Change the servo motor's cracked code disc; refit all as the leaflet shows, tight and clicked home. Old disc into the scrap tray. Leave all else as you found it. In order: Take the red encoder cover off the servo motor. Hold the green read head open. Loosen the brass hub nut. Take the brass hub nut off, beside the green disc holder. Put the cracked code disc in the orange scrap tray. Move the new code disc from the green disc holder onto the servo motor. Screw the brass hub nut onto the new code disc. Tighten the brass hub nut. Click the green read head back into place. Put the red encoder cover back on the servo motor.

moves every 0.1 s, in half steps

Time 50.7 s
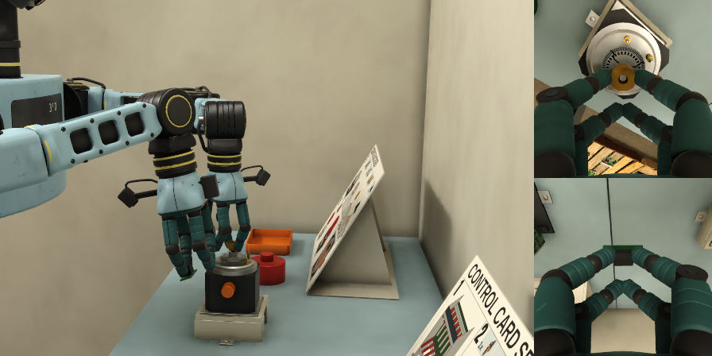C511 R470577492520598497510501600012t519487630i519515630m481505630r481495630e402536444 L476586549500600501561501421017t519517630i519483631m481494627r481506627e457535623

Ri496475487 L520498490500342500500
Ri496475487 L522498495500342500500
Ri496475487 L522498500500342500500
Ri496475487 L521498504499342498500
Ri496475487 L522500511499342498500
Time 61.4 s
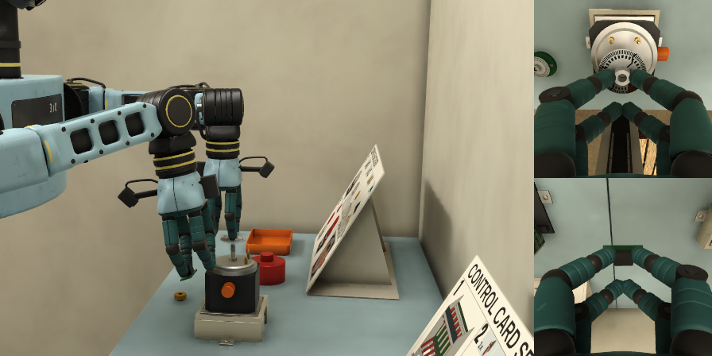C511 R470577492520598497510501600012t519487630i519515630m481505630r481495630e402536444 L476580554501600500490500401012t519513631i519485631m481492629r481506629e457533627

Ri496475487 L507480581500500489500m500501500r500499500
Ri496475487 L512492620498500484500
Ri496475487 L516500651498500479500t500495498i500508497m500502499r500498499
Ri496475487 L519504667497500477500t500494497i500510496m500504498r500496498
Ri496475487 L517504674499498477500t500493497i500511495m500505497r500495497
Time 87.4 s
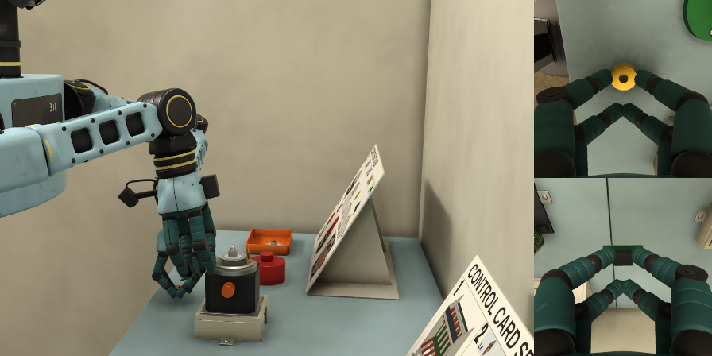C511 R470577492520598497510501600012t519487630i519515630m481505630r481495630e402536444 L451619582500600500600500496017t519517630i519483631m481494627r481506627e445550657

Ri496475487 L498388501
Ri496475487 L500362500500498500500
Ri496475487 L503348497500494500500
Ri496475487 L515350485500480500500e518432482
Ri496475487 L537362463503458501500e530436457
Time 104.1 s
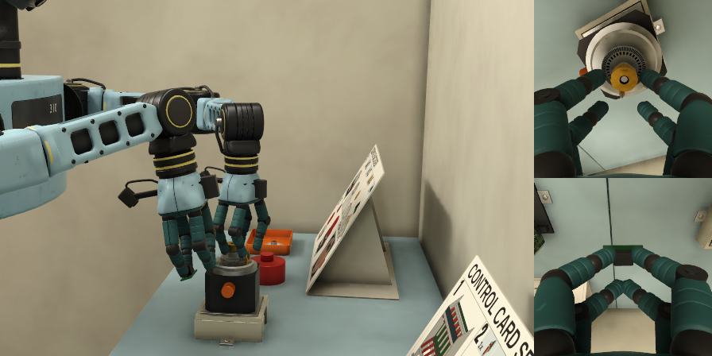C511 R470577492520598497510501600012t519487630i519515631m481505630r481495630e402536444 L484587550500600500545500590031t519523631i519476631m481477631r481524631e457535622

Ri496475487 L503500512500438500500
Ri496475487
Ri496475487 L499498503500492500500
Ri496475487
Ri496475487
Ri496475487 Lt500494499i500509500m500505500r500495500
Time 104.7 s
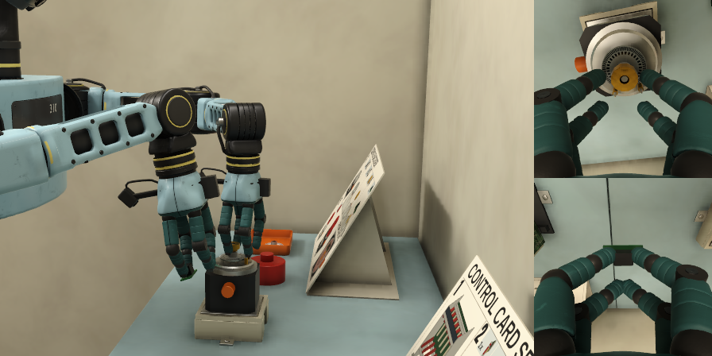C511 R470577492520598497510501600012t519487630i519515631m481505630r481495630e402536444 L484587551500600500527500596031t519523631i519476631m481477631r481524631e457535622

Ri496475487 L497500503500502500500i500510500
Ri496475487 L497500503500504500500t500494500i500504500m500505500
Ri496475487 L496500502500506500500t500501500m500505500r500495500
Ri496475487 L496500502500508500500t500501500i500499500m500505500r500495500
Ri496475487
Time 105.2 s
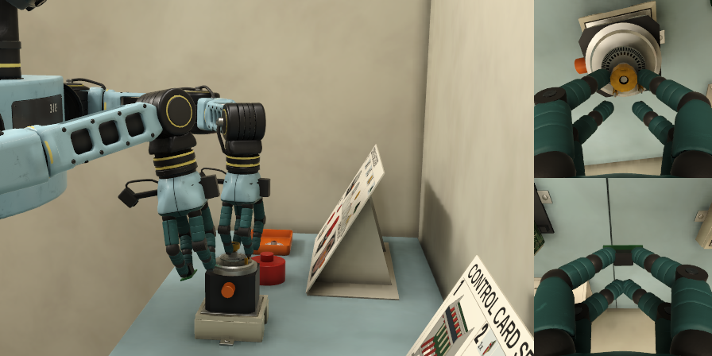C511 R470577492520598497510501600012t519487630i519515631m481505630r481495630e402536444 L484587551500600500530500595024t519521631i519481631m481483631r481517631e457535622

Ri496475487 L498498501500508500500t500493498i500508498m500506498r500494498
Ri496475487 L497498499500514500500t500487496i500517494m500513494r500487494
Ri496475487 L497498497500532500500t500483493i500524489m500519490r500481490
Ri496475487 L493498492498566501500t500484494i500522490m500516492r500484492
Ri496475487 L489498489498602501500t500484494i500523490
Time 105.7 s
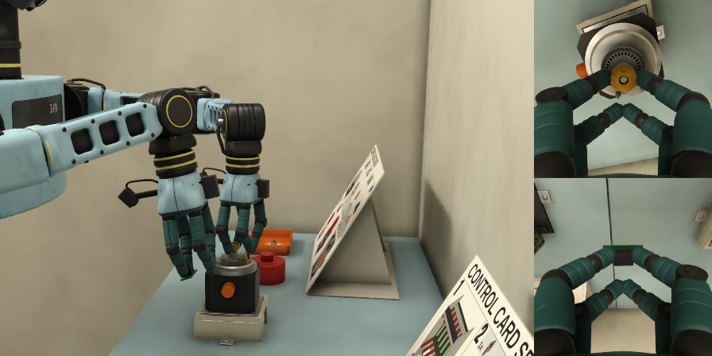C511 R470577492520598497510501600012t519487630i519515631m481505630r481495630e402537444 L484587550500600500545500589018t519517630i519483631m481494627r481506626e457535622

Ri496475487 L484498487498632501500
Ri496475487 L478498489499646498500
Ri496475487 L475498491499654498500
Ri496475487 L474498495500656500500
Ri496475487 L473498502500658500500
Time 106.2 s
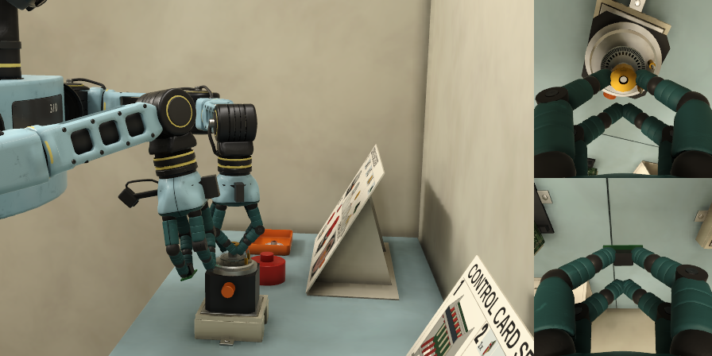C511 R470577492520598497510501600012t519487630i519515631m481505630r481495630e402536444 L480587548500600500599500512017t519517630i519483631m481494627r481506626e457534621

Ri496475487 L475498508500658500500
Rt500515493i496475487 L475498512500658500500
Ri496475487 L479498517500658500500
Ri496475487 L482498520500658500500
Ri496475487 L488498524500658500500
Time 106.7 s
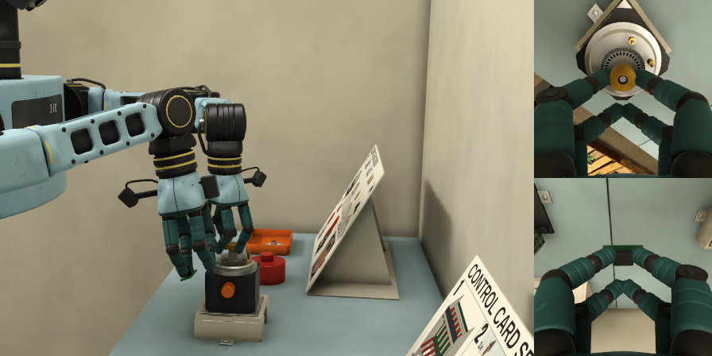C511 R470577492520598497510501600012t519487630i519515631m481505630r481495630e402536444 L476587550500600500557500418017t519517630i519483631m481494627r481506626e457534624

Ri496475487 L493498525500658500500
Ri496475487 L498498527500658500500
Ri496475487 L502498525500658500500
Ri496475487 L508498525500658500500
Ri496475487 L513498521500658500500
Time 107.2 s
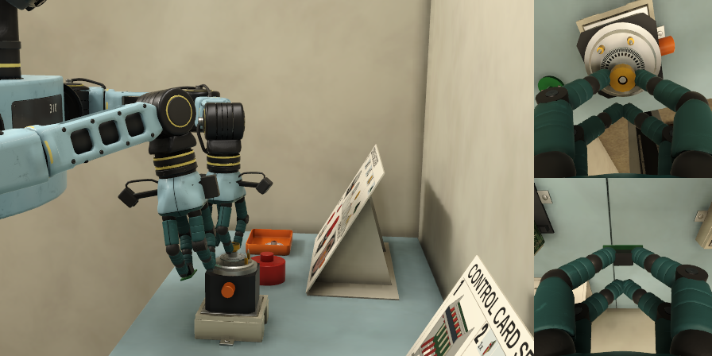C511 R470577492520598497510501600012t519487630i519515631m481505630r481495630e402537444 L476587554500600500453500412017t519516630i519483631m481494627r481506626e457534628

Ri496475487 L516498517500658500500
Ri496475487 L521498513500658500500
Ri496475487 L523498508500658500500t500487495i500524488
Ri496475487 L522498502500658500500
Ri496475487 L521498498498654501500
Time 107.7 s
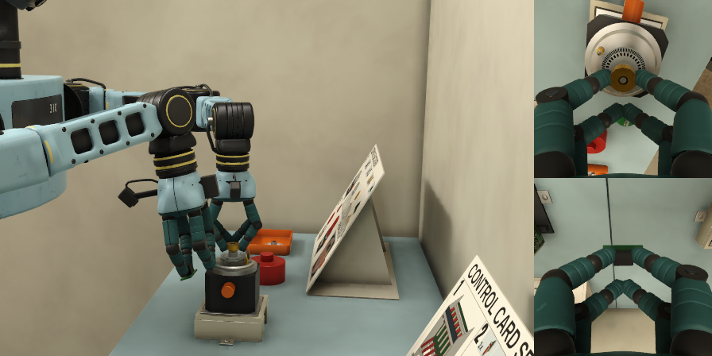C511 R470577492520598497510501600012t519487630i519515631m481505630r481495630e402537444 L479587557500600500400500490017t519517630i519483631m481494627r481506626e457534629

Ri496475487 L519498492498648501500
Ri496475487 L514498492500626500500
Ri496475487 L508498493499584498500
Ri496475487
Ri496475487
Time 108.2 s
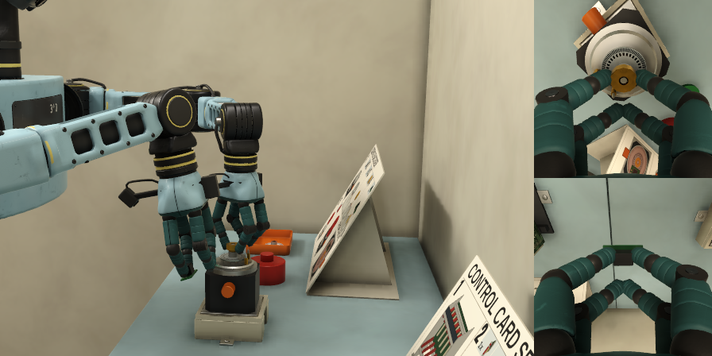C511 R470577492520598497510501600012t519487630i519515631m481505630r481495630e402536444 L483587555500600500429500571017t519517630i519484630m481494627r481506626e457534627

Ri496475487 L498498501500504500500t500485495i500523490
Ri496475487
Ri496475487
Ri496475487 Lt500487495i500520491m500509496r500492496
Ri496475487 L496498502500496500500t500495498i500508497m500504498r500497498
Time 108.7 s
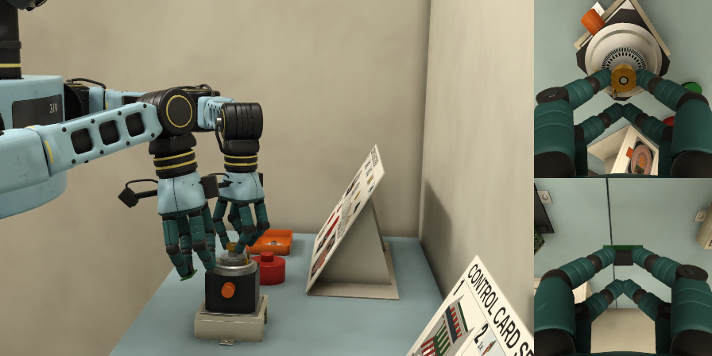C511 R470577492520598497510501600012t519487630i519515631m481505630r481495630e402536444 L483587555500600500431500572017t519517631i519484631m481494627r481506626e457534627

Ri496475487 L496498502500488500500t500501500i500499500m500499500r500501500
Ri496475487 L491498506500456500500t500503500i500497500m500497500r500503500
Ri496475487 L487498510500416500500t500504500i500495500m500495500r500504500
Ri496475487 L480498510500380500500t500505500i500494500m500489502r500510502
Ri496475487 L478500509500358500500t500505500m500488503r500512503
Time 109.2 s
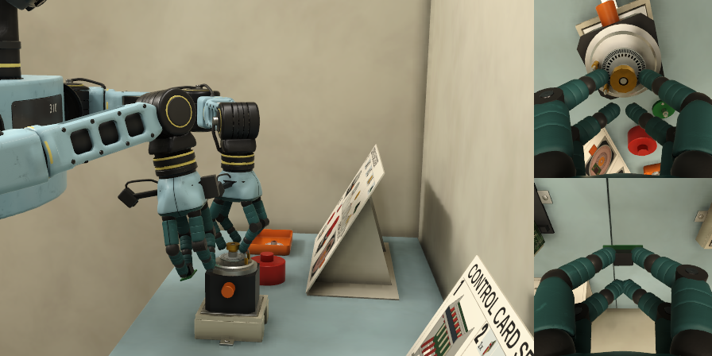C511 R470577492520598497510501600012t519487630i519515631m481505630r481495630e402536444 L481587556500600500406500533029t519523631i519478631m481487628r481513628e457534629

Ri496475487 L474500506500348500500t500502500i500498500m500489503r500511503
Ri496475487 L474500500499342498500m500492502r500508502
Ri496475487 L474498495499340498500t500499500m500495502r500505502
Ri496475487 L477498490500340500500
Ri496475487 L479498487500340500500m500498501r500502501e502496484
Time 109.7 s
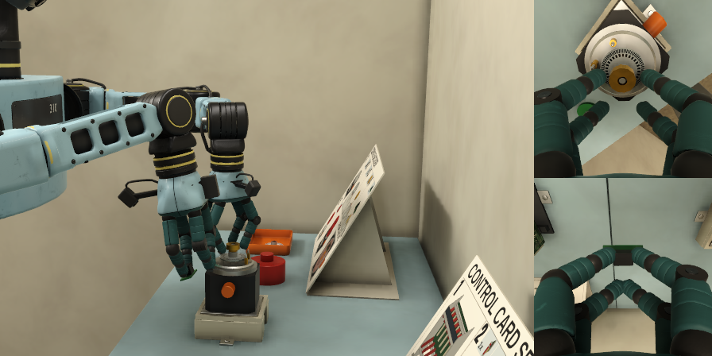C511 R470577492520598497510501600012t519487630i519515631m481505630r481495630e402536444 L477587556500600500420500440031t519524631i519477631m481478631r481522631e457535629

Ri496475487 L484500483500340500500
Ri496475487 L489500479500340500500
Ri496475487 L495500476499340498500
Ri497475487 L500498478499340498500
Ri497475487 L504498479499340498500
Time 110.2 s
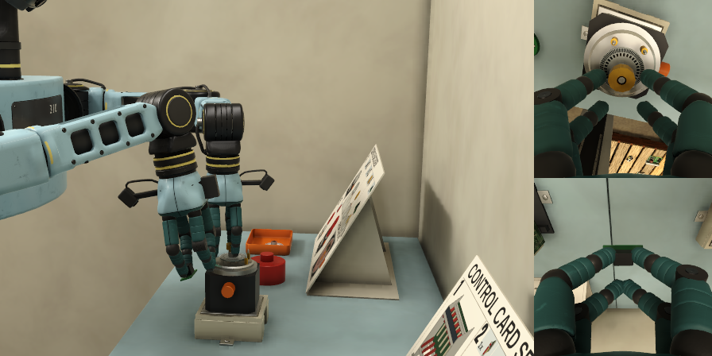C511 R470577492520598497510501600012t519487630i519515631m481505630r481495630e402537444 L475587551500600500518500402031t519524631i519477631m481477631r481523631e457534625

Ri497475487 L510498481500340500500
Ri497475487 L515500483500340500500
Ri497475487 L517500489500340500500
Ri497475487 L521500494499340498500
Ri497475487 L521498498499340498500
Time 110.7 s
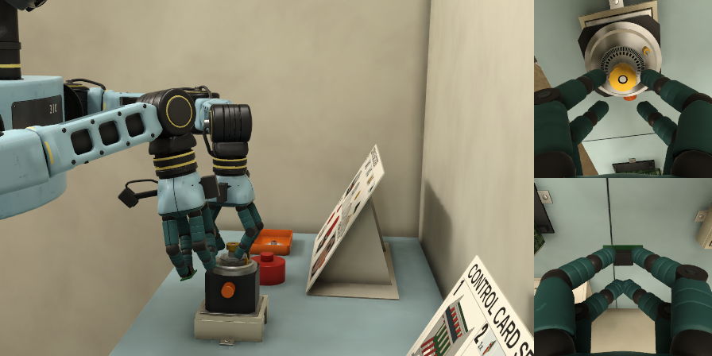C511 R470577492520598497510501600012t519487630i519515631m481505630r481495630e402537444 L479587548500600501599500483031t519524631i519477631m481477631r481523631e457535621

Ri497475487 L523498504499340498500
Ri497475487 L521498509500340500500
Ri497475487 L519498514500340500500
Ri497475487 L516500517500346500500
Ri497475487 L513500521499356498500
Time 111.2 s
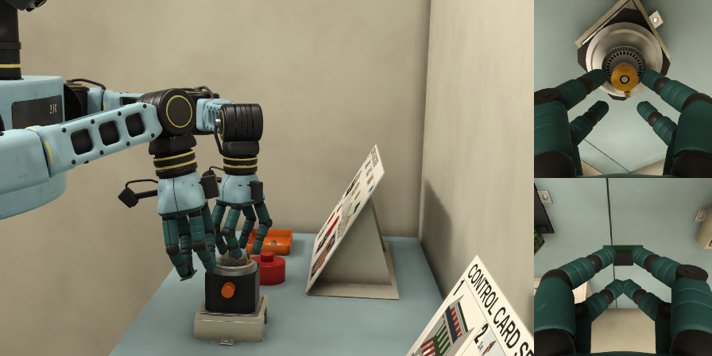C511 R470577492520598497510501600012t519487630i519515631m481505630r481495630e402537444 L483587549500600500560500580031t519524631i519477631m481477631r481523631e457535621

Ri497475487 L507500517499394498500
Ri497475487 L503498512500438500500
Ri497475487
Ri497475487 L497498503500492500500
Ri497475487
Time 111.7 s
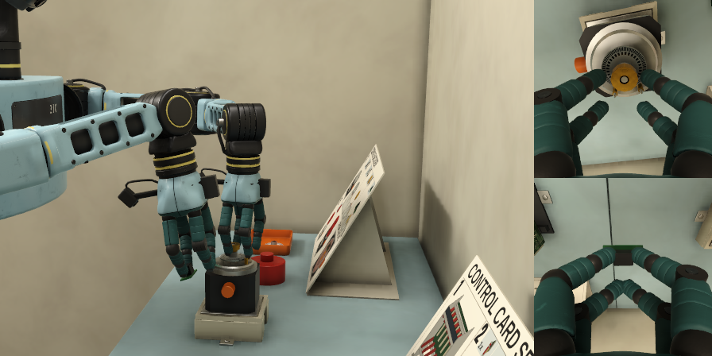C511 R470577492520598497510501600012t519487630i519515631m481505630r481495630e402537444 L484587551500600500527500596031t519524631i519477631m481477631r481523631e457535622

Ri497475487
Ri497475487
Ri497475487 Lt500491500i500505500m500505500r500495500
Ri497475487 L499500503500504500500t500490500
Ri497475487 Lt500495500m500505500
Ri497475487 L498500501500506500500t500502500i500505500m500505500r500495500
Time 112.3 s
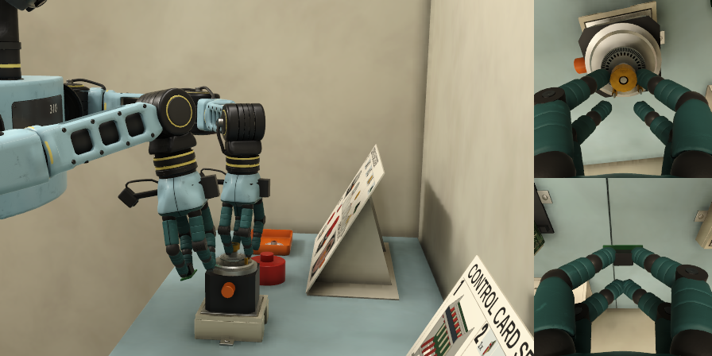C511 R470577492520598497510501600012t519487630i519515631m481505630r481495630e402537444 L484587551500600500528500596021t519518631i519481631m481481631r481519631e457535622

Ri497475487 L497500499500506500500i500505500m500505500r500495500
Ri497475487 L497498499500506500500t500494498i500506498m500506498r500495498
Ri497475487 L498498501500508500500t500487496i500513495m500512495r500488495
Ri497475487 L498498501498514501500m500511495
Ri497475487 L495498498498532501500t500489497
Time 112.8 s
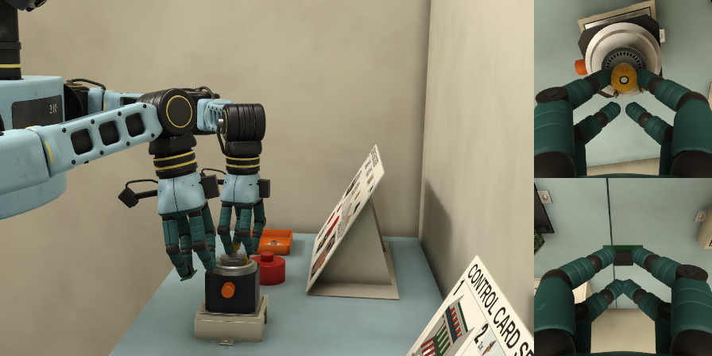C511 R470577492520598497510501600012t519487630i519515631m481505630r481495630e402537444 L484587551500600500533500594018t519518631i519483631m481492628r481509628e457535622

Ri497475487 L493498492500562500500m500503499r500497499
Ri497475487 L489498489500596500500i500513495
Ri497475487 L484498487500622500500t500489496i500515494m500504498r500496498
Ri497475487 L480498489500636500500t500487495i500517493m500506497r500494497
Ri497475487 L477498492500642500500t500486494i500520491m500508496r500492496
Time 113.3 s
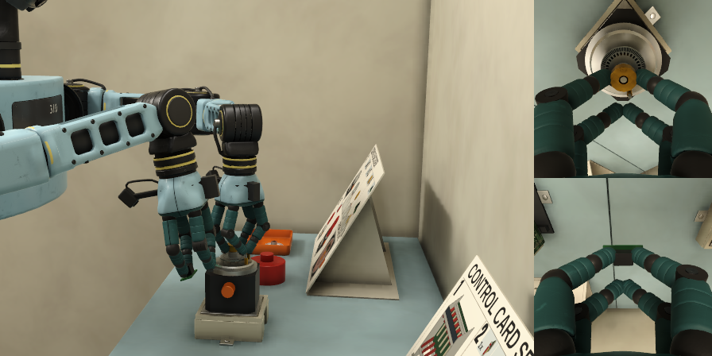C511 R470577492520598497510501600012t519487630i519515631m481505630r481495630e402537444 L482587548500600500583500556018t519517631i519483631m481494627r481507627e457535621

Rt500515494i497475487 L476498495500646500500t499485494i500522490m500510495r500490495
Ri497475487 L474498500498646501500
Ri497475487 L476498504498646501500
Ri497475487 L476498510498646501500
Ri497475487 L477498514500646500500
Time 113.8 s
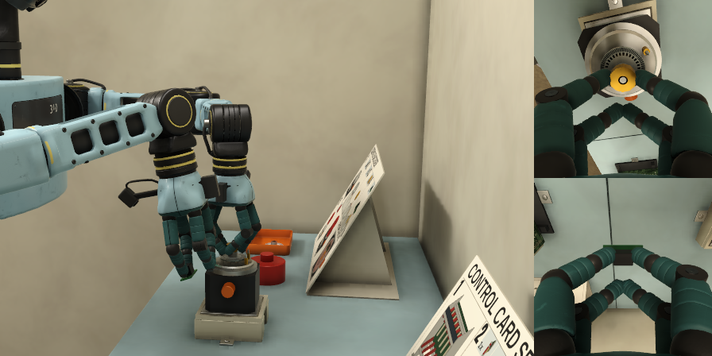C511 R470577492520598497510501600012t519487630i519515631m481505630r481495630e402537444 L478587548500600500592500460017t518517631i519483631m481494627r481506627e457535622

Ri497475487 L481498516500646500500
Ri497475487 L484498519500646500500
Ri497475487 L488498522500646500500
Ri497475487 L492498523500644500500
Ri497475487 L496498523500638500500
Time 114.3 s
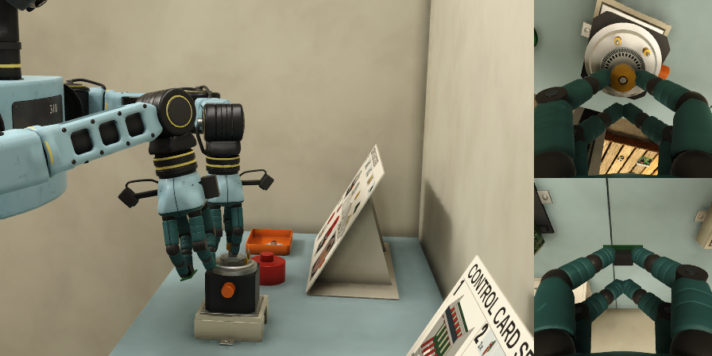C511 R470577492520598497510501600012t519487630i519515631m481505630r481495630e402537444 L475588551500600500525500403017t518517631i519483631m481494627r481506627e457535626

Ri497475487 L499498520500618500500
Ri497475487 L501498513500578500500
Ri497475487
Ri497475487
Ri497475487
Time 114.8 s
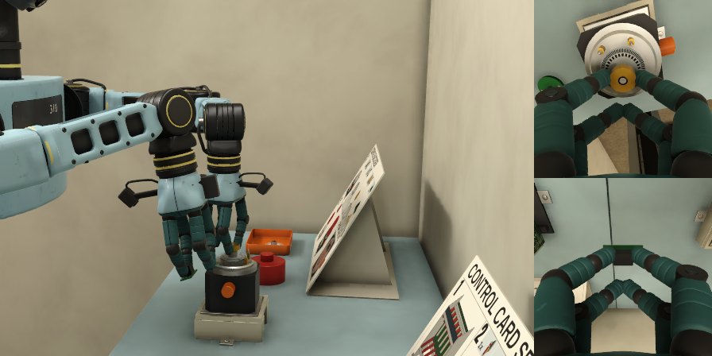C511 R470577492520598497510501600012t519487630i519515631m481505630r481495630e402537444 L476588554500600500463500407017t518517631i519483631m481494627r481506627e457535628

Ri497475487
Ri497475487 Lt501484494i499524489m500511495r500489495
Ri497475487 L497498503500510500500t501480491i499529484m500516490r500484491
Ri497475487 L498498505500522500500i499530483m500517490r500483490
Ri497475487 L500498506500534500500i499530483
Ri497475487 L500498506497542499500i499530483
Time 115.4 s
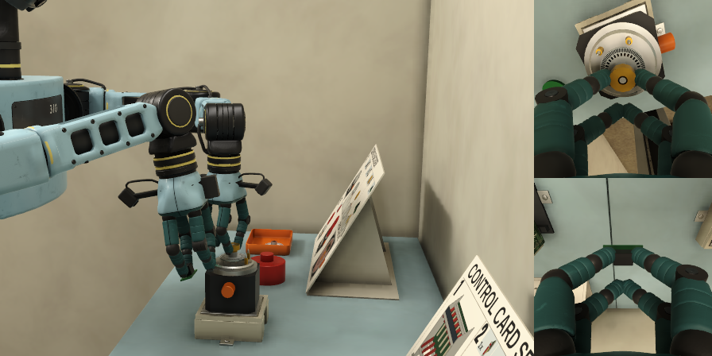C511 R470577492520598497510501600012t519487630i519515631m481505630r481495630e402537444 L476588554500600501455500411017t519516630i519483631m481495627r481506627e457535628

Ri497475487 L501498508497544499500
Ri497475487 L503498507499546498500
Ri497475487 L503498507500546500500
Ri497475487 L502498506500546500500
Ri497475487 L502498506500546500500
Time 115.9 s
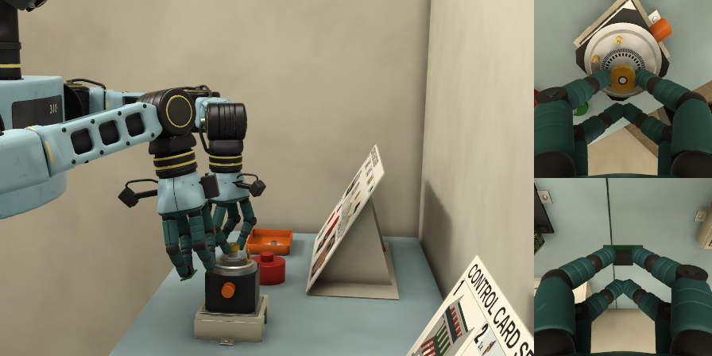C511 R470577492520598497510501600012t519487630i519515631m481505630r481495630e402537444 L477588555500600500429500429017t519516630i519483631m481495627r481506627e457535629

Ri497475487 L504498505500546500500i499529484
Ri497475487 L504498505500546500500
Ri497475487 L504498505500546500500
Ri497475487 L504498505500546500500
Ri497475487 L506498504500546500500
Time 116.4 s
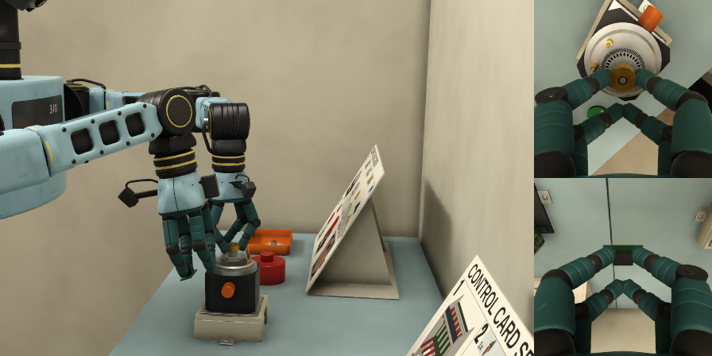C511 R470577492520598497510501600012t519487630i519515631m481505630r481495630e402537444 L478588556500600500412500452017t519516630i519483631m481495627r481506627e456535630

Ri497475487 L505498502500548500500
Ri497475487 L505498502500548500500
Ri497475487 L505498502500546500500
Ri497475487 L505498502498542501500
Ri497475487 L503498501497530499500
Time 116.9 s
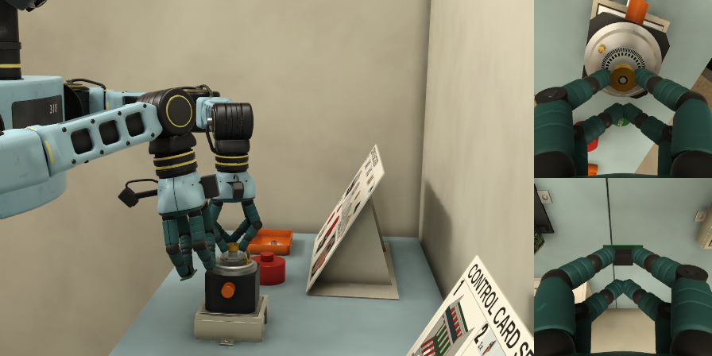C511 R470577492520598497510501600012t519487630i519515631m481505630r481495630e402537444 L479588557500600501401500485017t520516631i519483631m481495627r481506627e457535630

Ri497475487 L500498500499518498500
Ri497475487
Ri497475487 L499498503500504500500t498480491i500531483
Ri497475487
Ri497475487 L498498505
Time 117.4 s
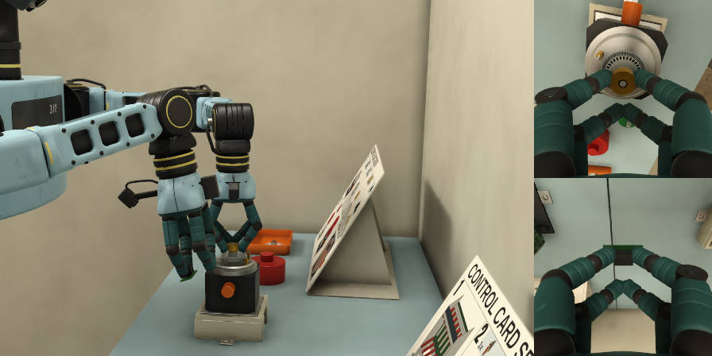C511 R470577492520598497510501600012t519487630i519515631m481505630r481495630e402537444 L480588556500600500400500493016t519516630i519483630m481495627r481506627e457535630

Ri497475487
Ri497475487 L499498507500504500500
Ri497475487 L500498506500514500500
Ri498475487 L502498506500526500500
Ri498475487 L503498507500534500500
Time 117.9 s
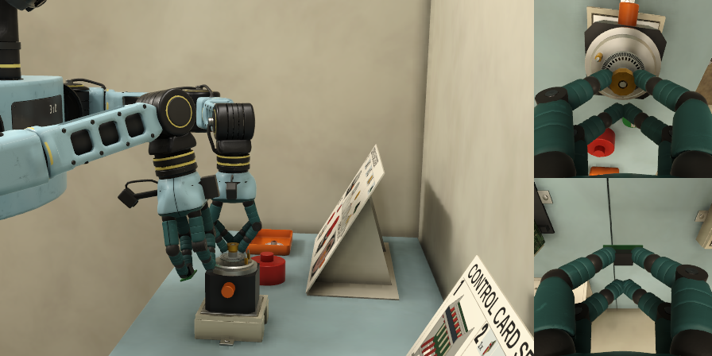C511 R470577492520598497510501600012t519487630i519515631m481505630r481495630e402537444 L480588556500600500400500500016t519516630i519484630m481495627r481506627e457535630

Ri498475487 L505498507500540500500
Ri498475487 L505498507500542500500
Ri498475487 L505498507500540500500
Ri498475487 L504498509500532500500
Ri498475487 L504498509500524500500
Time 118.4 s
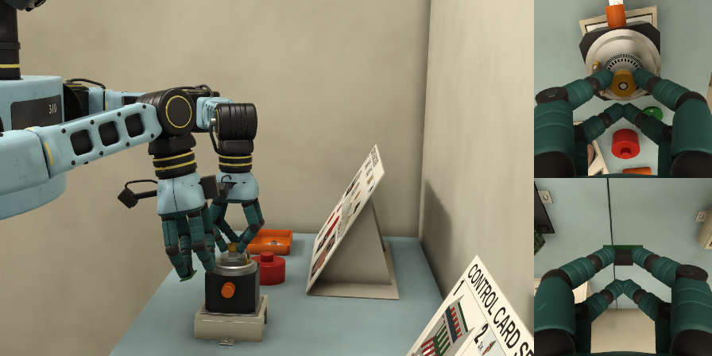C511 R470577492520598497510501600012t519487630i519515631m481505630r481495630e402537444 L481588555500600500404500527015t520516630i519484630m481495627r481506627e457535629

Ri498475487 L498498505500500500500
Ri498475487 L498498505500492500500
Ri498475487
Ri498475487
Ri498475487
Ri498475487 Lt499483492i501526486m500515491r500485491
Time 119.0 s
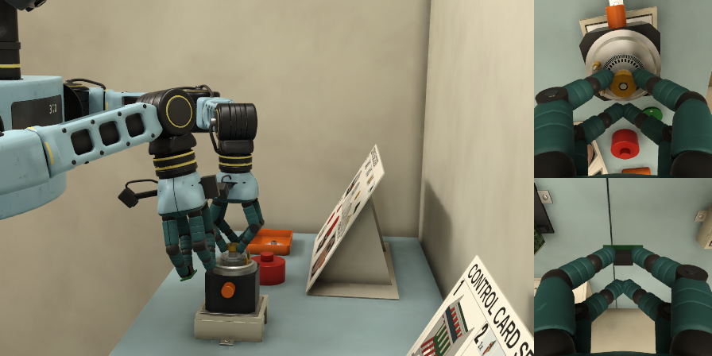C511 R470577492520598497510501600012t519487630i519515631m481505630r481495630e402537444 L481588555500600500403500525015t519516630i519484630m481495627r481506627e457535629

Ri498475487 Lt500492497i500512495m500507496r500493496
Ri498475487 Lt500501500i500499500m500499500r500501500
Ri498475487 L499496507t500503500i500497500m500497500r500503500
Ri498475487 L498494505t500504500i500496500m500496500r500504500
Ri498475487 L497480503t499513500i500487500m500483502r500516502
Ri498475487 L499458503t499528500i500474500m500470504r500530504
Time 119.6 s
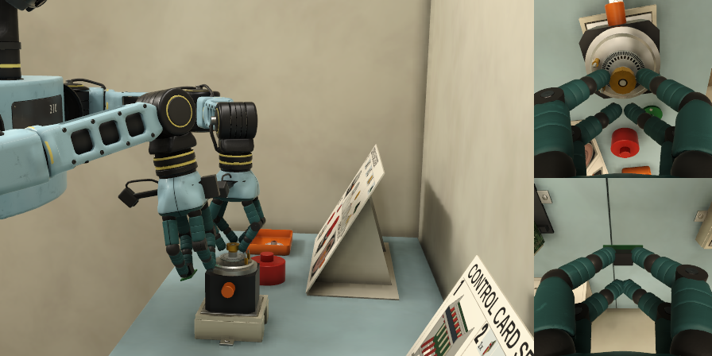C511 R470577492520598497510501600012t519487630i519515631m481505630r481495630e402537444 L481587556500600500403500525026t520521631i519479630m481489627r481511627e457534629

Ri498475487 L500440511499492498500t499534500i500466500m500459504r500541504
Ri498475487 L504434524498482496500i500473500m500465502r500535502
R504498520499500503500i498475487 L507448555499458492500t500513500
R513500549500500506500i498475487 L517470588497432488500t500504500i500493500r500511499
R530500589502500514500i498475487 L525490624494404485500
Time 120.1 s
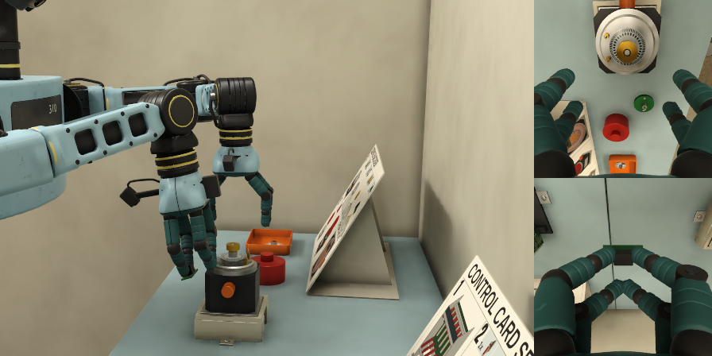C511 R470577494519598497510501600012t519487630i519515631m481505630r481495630e404537445 L482576562504600499400504507093t519555631i519446631m481448631r481552631e456530635

R543502627502500521500i498475487 L531502649491384482500m500497500
R553502651504500524500i498475487 L532506664485372480500r500502500
R555504666504500526500t500518491i498471484m500474483r500526483 L533508670483366479500m500499500r500501500
R556504669504500526500t500521489i498467480m500470478r500530478 L532510668478366479500
R554502670504500526500t499525487i498462475m500466473r500534473 L530514663475370480500
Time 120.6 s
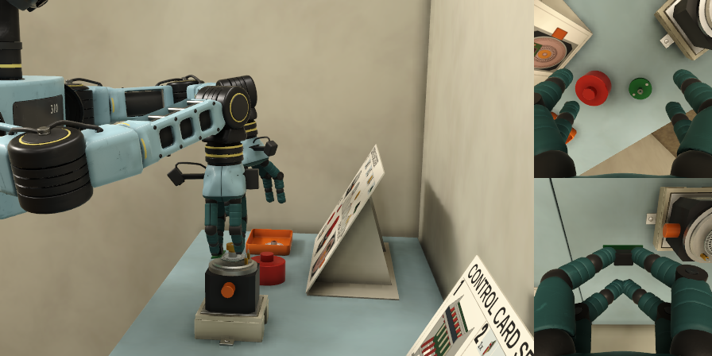C511 R479578519504600499510501600011t519487630i519515631m481505630r481495630e429538467 L489577590517599498424512436094t519555631i519445631m481445631r481555631e444532662

R550504661504500524500t499527484i498459469m500463467r500538467 L526532649475382482500
R546504643502500521500t499530481i499456464m500460462r500540462 L524556633474396485500
R535514611502500516500t500531479i499454460m500458458r500542458 L519588600479422487500
R523526573i499454460 L511614565485448491500
R511528537i499454460 L504616531493472494500e483526511
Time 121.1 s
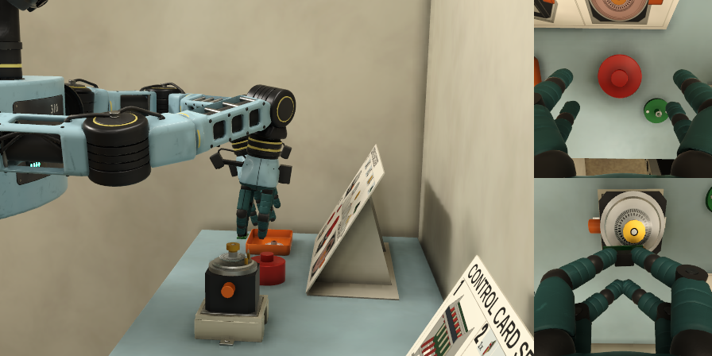C511 R489580548487599500510501600010t519488629i519515630m481504630r481495630e440536497 L494587618529596499489502401094t519555631i519445631m481445631r481555631e429537678

R505520513503500501500i499454460 L499600509
Rt500528483i498456465m500461464r500539464 L497568499
Rt500523488i498462474m500466473r500534473
Rt500518492i498468481m500473481r500528481 L496514500
Rt500514494i498474486m500478486r500522486
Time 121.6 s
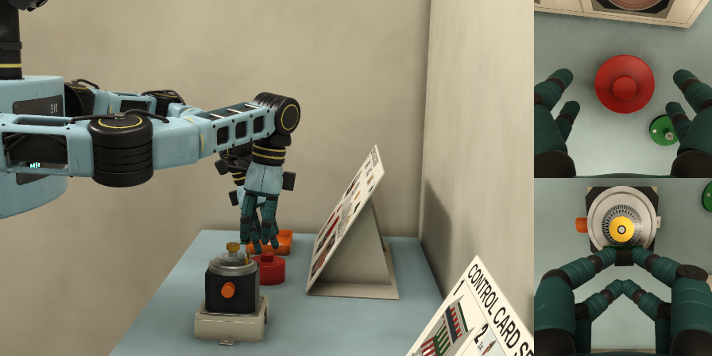C511 R490583552485599501509500600011t519487629i519515631m481505630r481495630e441537500 L495604620531595499498500400094t519555631i519445631m481445631r481555631e429540678

Rt500514494i498475486
Ri498475487
Ri498475487
R497498497i498474487
R496498495i498474487 L498498496
